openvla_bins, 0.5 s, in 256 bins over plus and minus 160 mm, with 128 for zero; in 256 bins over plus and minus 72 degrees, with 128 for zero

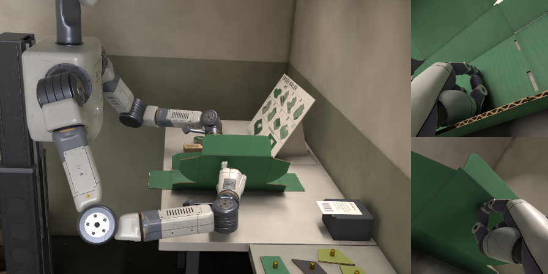R 66 144 1473, 9 22 97, 12 -97 21, 0, tips 32 78 94, 29 110 121, 5 40 64, -10 38 59, -22 38 55. L 37 146 1768, 2 99 11, -27 -10 96, 0, tips 33 -78 94, 29 -111 121, 5 -40 64, -10 -37 59, -21 -37 54. Base. Camera 745, 5 -94 -35

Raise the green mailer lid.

123 83 196 128 128 128 0 128 128 128 128 128 128 128 128 128 128 128 128 128 128 128 128 128 128 128 128 128 0 128 128 128 128 129 128 128 128 128 128 128 128 128 128 128 128 128 128
